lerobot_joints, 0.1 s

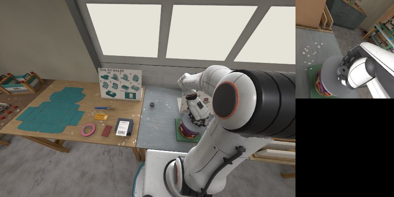R joints 2 6 125 -55 94 118, 391 -129 178, 0 -2 -100, -72 -70 1, 29, tips 22 42 176, 34 93 178, 9 93 177, -14 61 80, -31 59 72. Torso joints 576. Base. Camera 19 163 799, 65 6 -76, 9 -100 0
{"j1.pos": 2.4, "j2.pos": 5.8, "j3.pos": 124.8, "j4.pos": -55.5, "j5.pos": 93.9, "j6.pos": 117.9, "grip.pos": 22, "thumb_x.pos": 21.6, "thumb_y.pos": 42.3, "thumb_z.pos": 175.9, "index_x.pos": 33.6, "index_y.pos": 92.6, "index_z.pos": 177.7, "middle_x.pos": 8.7, "middle_y.pos": 93.3, "middle_z.pos": 177.3, "ring_x.pos": -14.1, "ring_y.pos": 61.0, "ring_z.pos": 79.5, "little_x.pos": -31.0, "little_y.pos": 59.2, "little_z.pos": 72.2, "t1.pos": 575.9, "forward.pos": 0.0, "left.pos": 0.0, "turn_left.pos": 0.0}

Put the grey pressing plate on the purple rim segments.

{"j1.pos": 2.3, "j2.pos": 6.0, "j3.pos": 124.8, "j4.pos": -55.4, "j5.pos": 93.6, "j6.pos": 118.2, "grip.pos": 11, "thumb_x.pos": 23.7, "thumb_y.pos": 65.2, "thumb_z.pos": 168.9, "index_x.pos": 31.7, "index_y.pos": 80.9, "index_z.pos": 174.3, "middle_x.pos": 8.5, "middle_y.pos": 82.3, "middle_z.pos": 173.1, "ring_x.pos": -14.5, "ring_y.pos": 60.7, "ring_z.pos": 79.6, "little_x.pos": -30.2, "little_y.pos": 58.7, "little_z.pos": 72.7, "t1.pos": 576.0, "forward.pos": -0.2, "left.pos": 0.2, "turn_left.pos": 0.0}
